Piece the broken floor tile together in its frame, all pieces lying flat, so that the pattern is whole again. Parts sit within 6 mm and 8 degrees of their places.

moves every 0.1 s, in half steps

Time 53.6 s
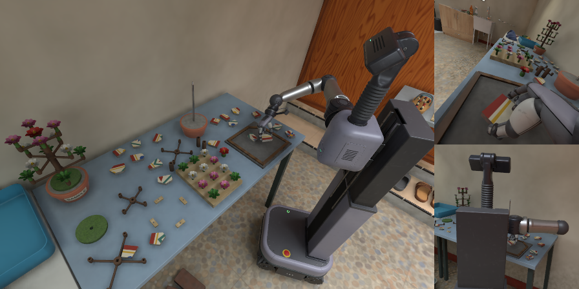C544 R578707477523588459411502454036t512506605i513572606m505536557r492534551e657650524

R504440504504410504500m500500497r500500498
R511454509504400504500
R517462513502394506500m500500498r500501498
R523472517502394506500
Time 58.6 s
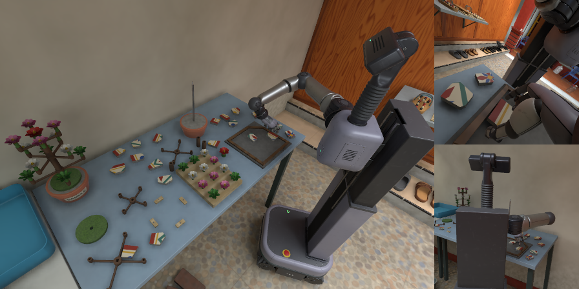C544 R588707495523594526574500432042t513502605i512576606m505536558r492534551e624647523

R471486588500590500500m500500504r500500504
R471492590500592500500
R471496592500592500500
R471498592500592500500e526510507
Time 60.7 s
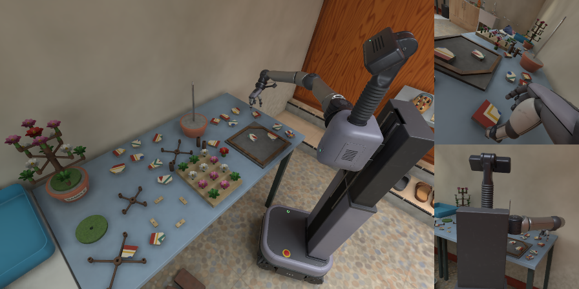C544 R572708547517594470414500450042t513502605i512577606m505536562r492534555e636650525

R507532486
R509546481
R511552481
R509546483
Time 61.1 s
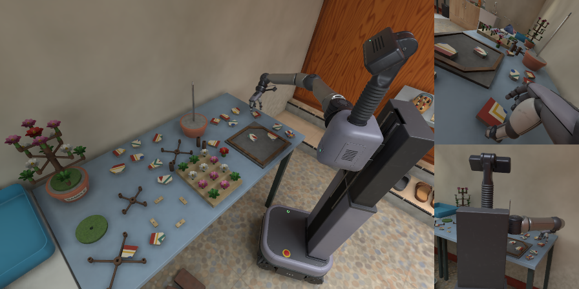C544 R573713545517594470414500450042t513502605i512577606m505536562r492534555e638651525

R507536486
R503520490
R504510494
hold
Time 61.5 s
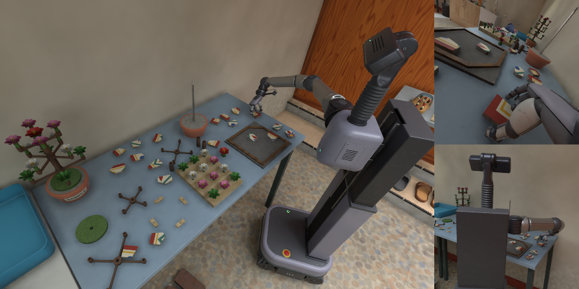C544 R574718543517594470414500450042t513502605i512577606m505536562r492534555e638652525

hold
hold
Rt500503500i500498500
Rt500511500i500490500
Rt500511500
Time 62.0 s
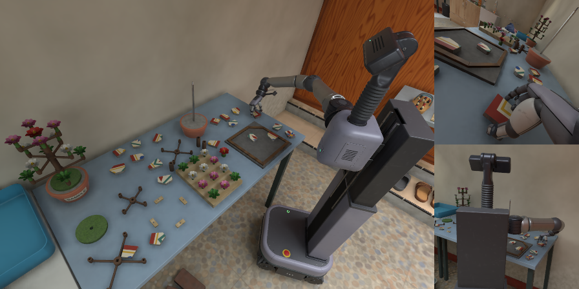C544 R575718543517594470414500450033t513508605i512571606m505536562r492534555e638652525

Rt500510500i500491500
Rt500508500i500489500
R500494498t500498500i500498500
R502474496t501504499i501494499m500500499r500500499
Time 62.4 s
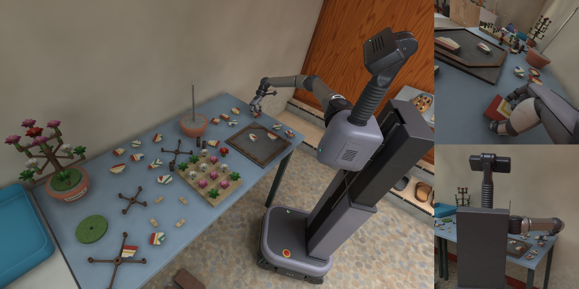C544 R575718543517594470414500450028t512511605i512566606m505536562r492534555e638652525

R508452492t501511498i502489498m500500497r500500497
R532432468500496500500t501514498i501488498
R563426438500492500500t501517497i501486497m500500497
R591442405500486500500i501485497m500500497r500500498
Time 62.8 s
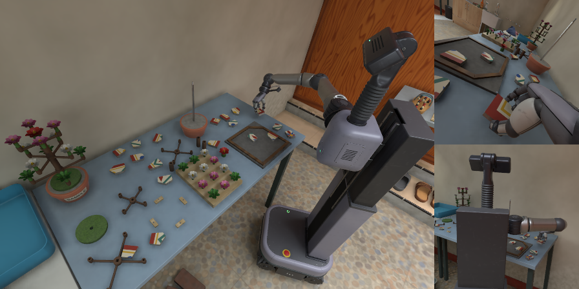C544 R580709538518594471415500448025t513513604i512565605m505536558r492534552e647650526

R603462378500484500500r500500498e649506478
R600482356500482500500t501515498m500500497r500500498e636508466
R589492343500482500500
R571496332500482500500m500500497r500500498
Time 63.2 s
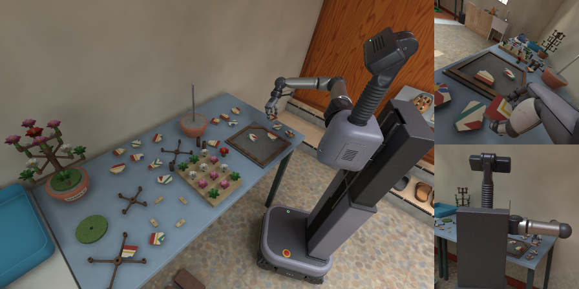C544 R595706516521594473420500440025t513512604i512565605m505536555r492534550e669651521

R552498325498482500500
R530502322498482500500
R515506329498482500500t501516497m500501499r500501499
R504514358498486500500
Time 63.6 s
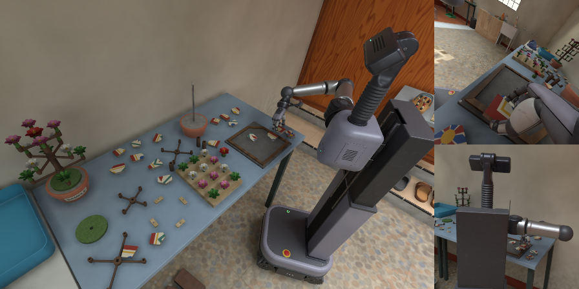C544 R600706490523594476426500433025t513513604i512565605m505537553r492534548e677651517

R498520394498488500500
R496520436m500501500r500501499
hold
hold
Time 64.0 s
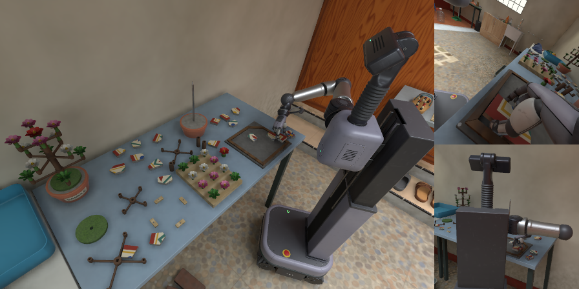C544 R599709480524594476429500430026t513513604i512565605m505538553r492536547e674651518

hold
R500500498
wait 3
R500506496502500500500
R502512494t500515498r500501499
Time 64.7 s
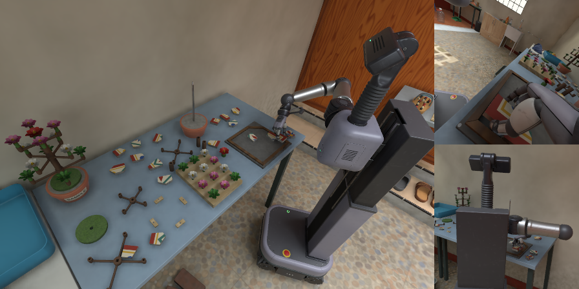C544 R599710479524594476429500430026t513513604i512565605m505538553r492536547e674651519

R502518494
R500518496502500500500
R498516500
R494512502
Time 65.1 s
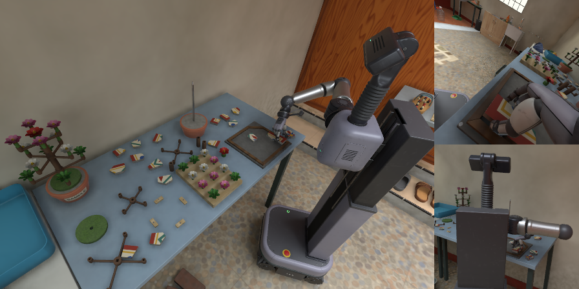C544 R599713479524594477429500430026t512512604i512565605m505538553r492537546e673651519

R494512502
R496512500
R500510500
hold
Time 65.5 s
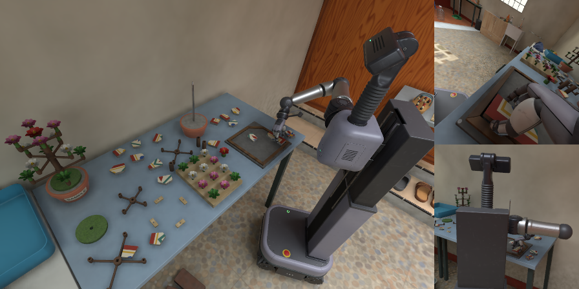C544 R599715479524594477429501430026t512512604i512565605m505538553r492537546e672651519

hold
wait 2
R500500498t501508499i501492499
Rt500499500i500499500
Rt500498500i500501500
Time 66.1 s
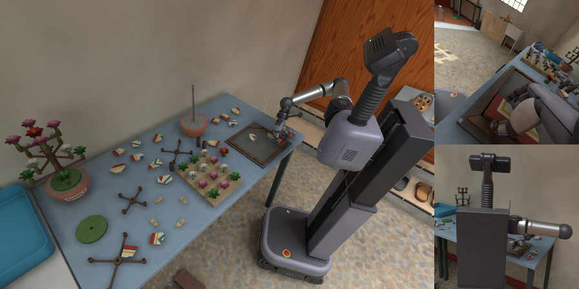C544 R599715480524594477429501430027t512512604i512565605m505538553r492537546e673651519

R500496498t500497500i500503500
R498478500t500497500i500504500
R490458505t500493500i500508500m500499502r500499502
R463448520504508504500t500489500i500512500m500499505r500498505
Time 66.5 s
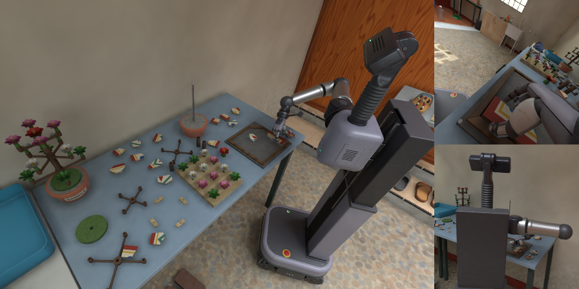C544 R599713480523594477429500430034t512507605i512571606m505538553r492536547e673651519

R432450538506516506500m500498506r500498506
R401464558511524509500t501495500m500499506r500498505
R382476569513528511500i501501500m500500504r500499504
R372488573517532513500m500501503
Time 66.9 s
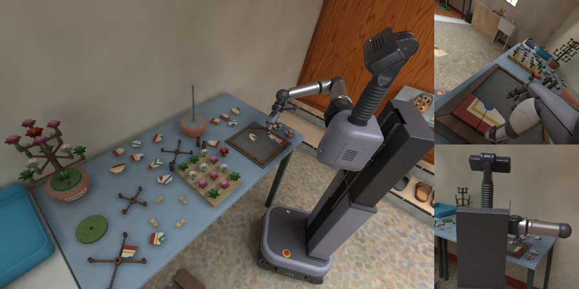C544 R587706487518596479422501437046t512499605i512580606m505536561r492534554e667651522

R370494575517532513500r500500502
R370496575519534513500
R368498575519534511500
R368498575521534511500
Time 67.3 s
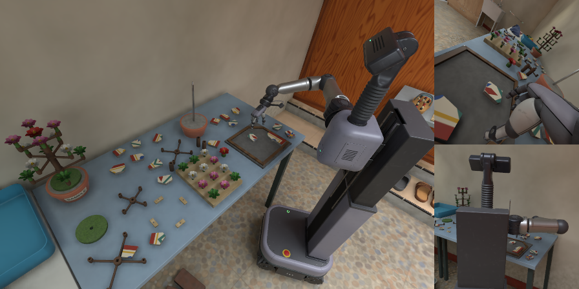C544 R566706500509599486412501452047t513499605i513580606m505537562r492534555e654649525

R368500575521534511500
R372500573521532509500
R380500569519530509500
R401504556516526507500
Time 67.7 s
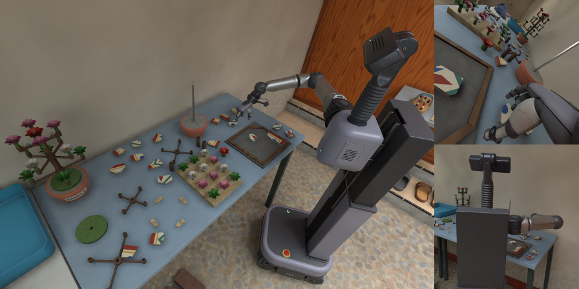C544 R546706512502600495405501468047t513499605i513580606m505537562r492534555e639647525

R426508542512520505500e440504493
R455508525e464506496
Re482508499
R492500504
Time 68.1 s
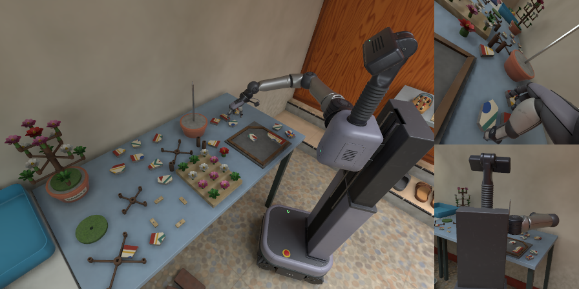C544 R536707518500600500403500476047t513499605i513580606m505537562r492534555e631648524

hold
hold
R500498498
R500502498
R500516498
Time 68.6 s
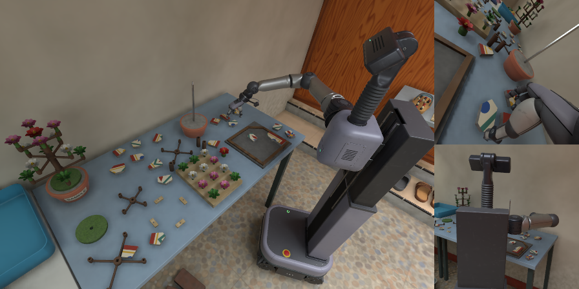C544 R536707518500600500403500477047t513499605i513580606m505537562r492534555e631648524

R500534498
R500548498500502500500
R502554498
R502550498
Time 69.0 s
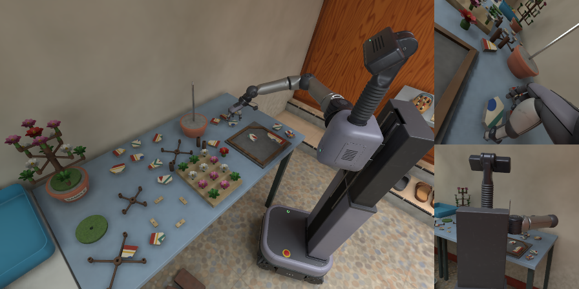C544 R536714518500600500403500477047t513499605i513580606m505537562r492534555e629649524

R502540498
hold
hold
R500502498
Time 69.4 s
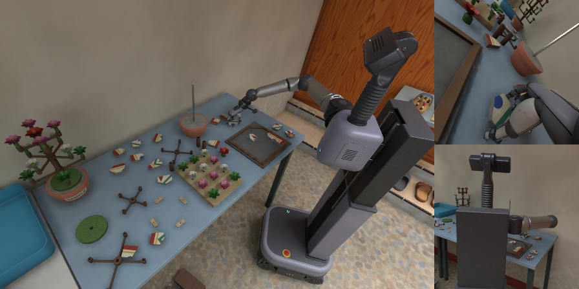C544 R536718518500600500403500477047t513499605i513580606m505537562r492534555e628651524

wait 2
Rt500504500i500497500
Rt500511500i500489500
Rt500511500i500489500
Rt500510500i500490500
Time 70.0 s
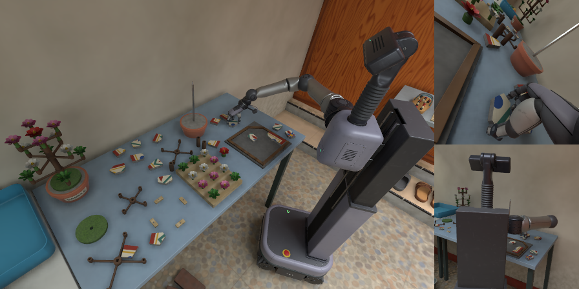C544 R536719518500600500403500477036t513506605i513572606m505537562r492534555e628651524

Rt499500500i500499500
R500494498t500505500i500494500m500500499r500500499
R502476498500502500500t501511499i501488499m500500497r500500497
R504454494500506500500t501514499i501487499
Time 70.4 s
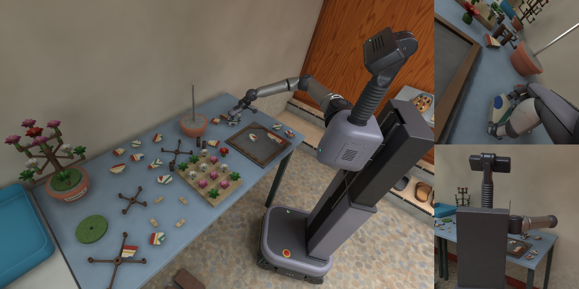C544 R536718518500600500403500478035t512506605i513571606m505537561r492534554e628650524

R511438479502526500500t501515499i501485499m500500497
R518436461502548498500t501516499m500500497r500500498e533480508
R527446440500568500500r500500498
R532458428500582500500i501485498m500500497r500500498
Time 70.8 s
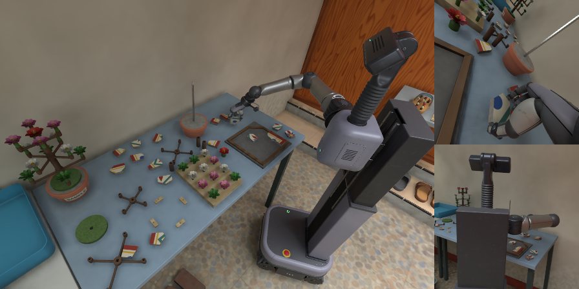C544 R538709514501600500400501497034t513507605i513570606m505537557r492534551e633647525

R534472420500590502500
R534482418500594504500m500500498r500500498
R533490416502594504500m500500498
R535494416502594504500
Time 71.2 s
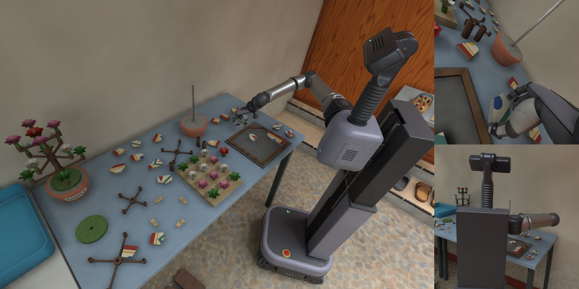C544 R544706501501600500410501543034t513507605i513570605m505537554r492534549e631646524

R537496414502594504500m500501498r500501498e415504477
R539500416500594502500
R538504418500590502500
R536510424500584502500
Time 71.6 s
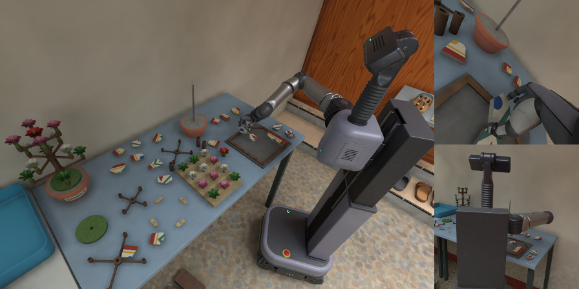C544 R549706488500600500442500581034t513507605i513570605m505538553r492535547e617646520

R529516438502572500500r500501500
R522518455502556500500
R513514473502536500500e459500476
R505510488500518500500
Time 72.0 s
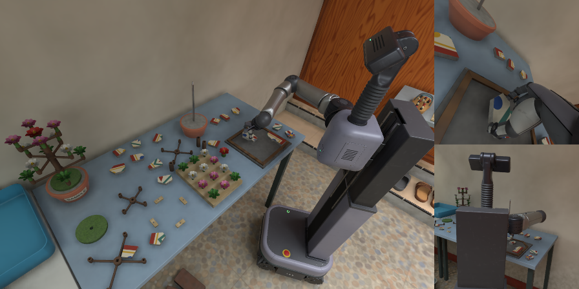C544 R553709480500600500472500596034t513507605i513570605m505538553r492535547e606648514

hold
hold
hold
hold
R500504496500504500500
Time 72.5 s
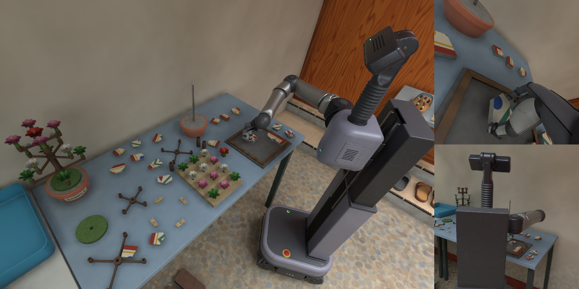C544 R553710480500600500475500597034t513507605i513570605m505538553r492535547e605648514

R498510494500506500500
R498516494
R498518496
R500516498500502500500
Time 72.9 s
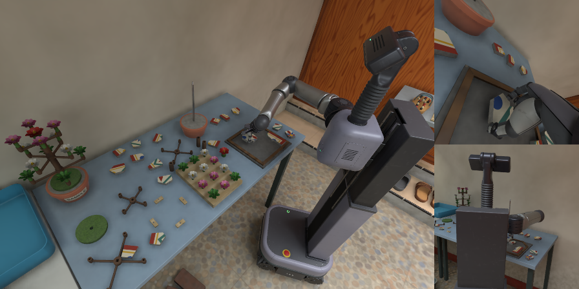C544 R553712479500600500477500597034t513507605i513570605m505538553r492535547e603649513

R502512498
R502510498
R502510500
R502512500
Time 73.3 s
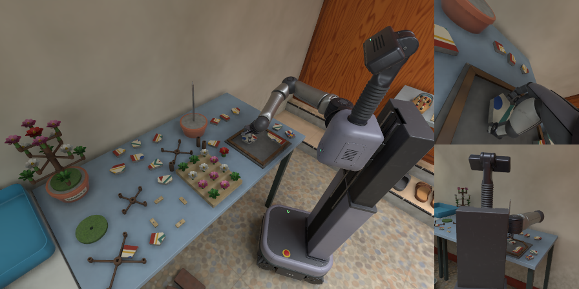C544 R553714479500600500478500598034t513507605i513570605m505538553r492535547e603649513

R502510500
R502508498
hold
hold
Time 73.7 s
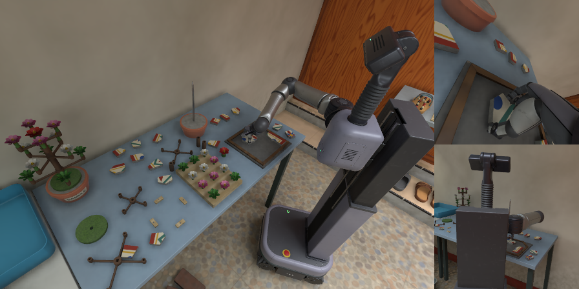C544 R553716479500600500478500598034t513507605i513570605m505538553r492535547e603650513

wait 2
R500500498t500508500i500493500
Rt500499500i500499500
Rt500498500i500501500
R502494498t500498500i500503500
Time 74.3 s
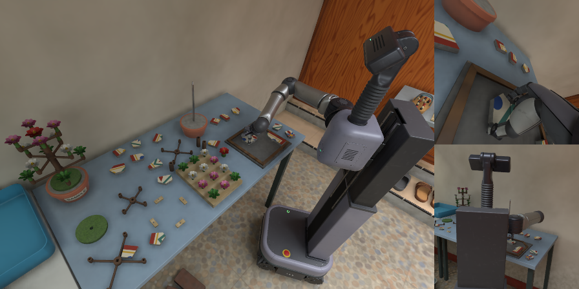C544 R553716479500600500478500598037t513505605i512571605m505538553r492535547e603650513

R502476500t500497500i500504500
R504454506500502500500t500493500i500509500m500499502r500499502
R516442537500510500500i500508500m500500505r500499504
R530438570500518500500m500500505r500499505e558452533
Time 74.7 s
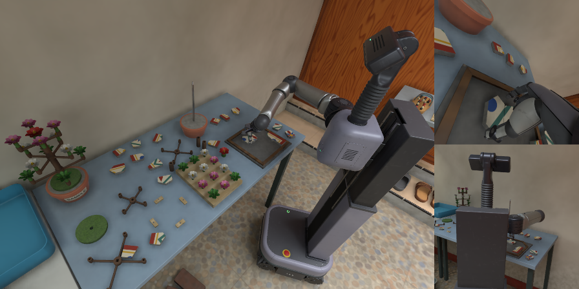C544 R553711481500600500479500598047t512499605i512580606m505537555r492535549e605647514

R541436598500526500500t500498500m500500505r500499505e583454544
R544434606500528500500m500500504r500499504e588464541
R539440592500526500500m500499504e582482536
R532452570500520500500
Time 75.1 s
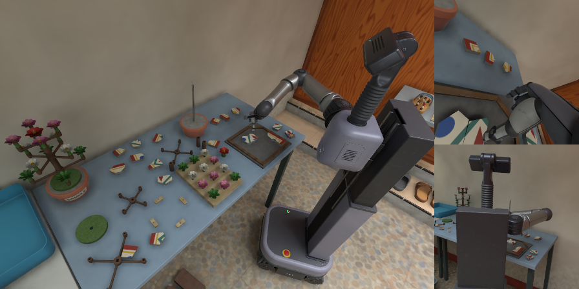C544 R560701496500600500493500600050t512497605i512582605m505537561r492533555e618641520

R520470543502514500500
hold
hold
hold
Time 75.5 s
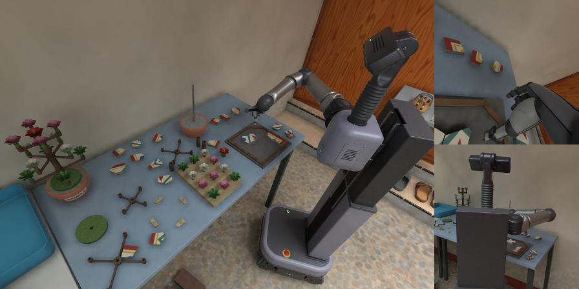C544 R562698502500600500499500600050t512497605i512582605m505536562r492533555e623641522

hold
hold
B506502505
R500498498 B515506513
B526510523
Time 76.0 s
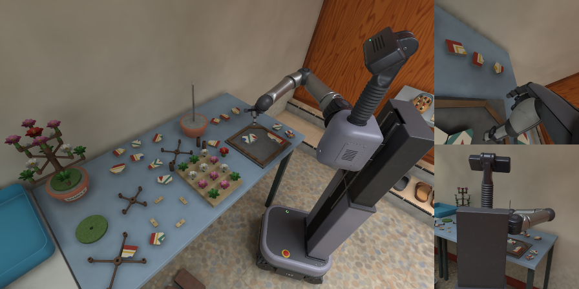C544 R559697501499600500497500600050t512497605i512582605m505536562r492533555e618641521

R492502496500500498500 B535514533
B544518541
B551522548
B557525553
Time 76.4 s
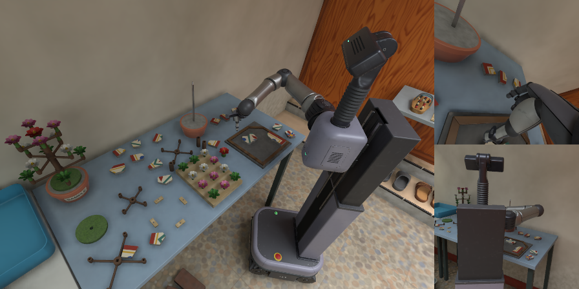C544 R531697487500600500486500599050t512497605i512582605m505536562r492533555e588641514

B561527557
B563528559
B564528560
B563528559
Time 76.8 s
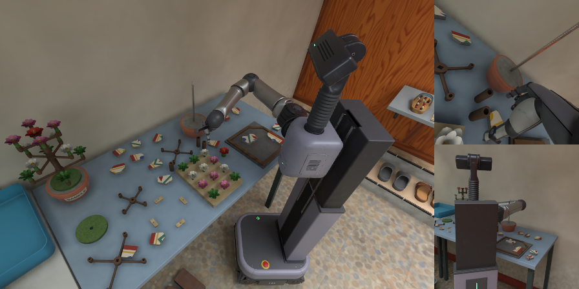C544 R492698461500600500470500595050t512497605i512582605m505536562r492533555e544641497

B560526556
B555524552
B548521546
B540517539
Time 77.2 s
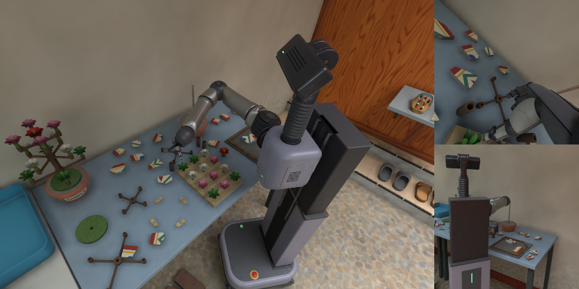C544 R461698431500600500456500590050t512497605i512582605m505536562r492533555e507641476

R504496500 B532513530
B522509520
B512505510
hold
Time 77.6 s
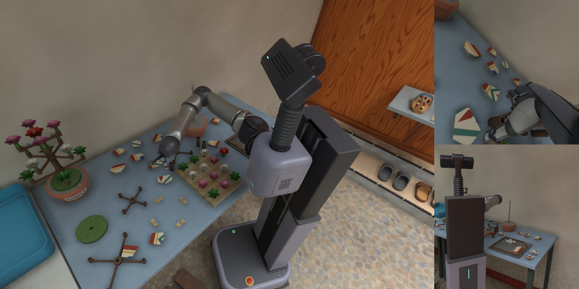C544 R449698417500600500450500587050t512497605i512582605m505536562r492533555e492641465

hold
hold
hold
hold
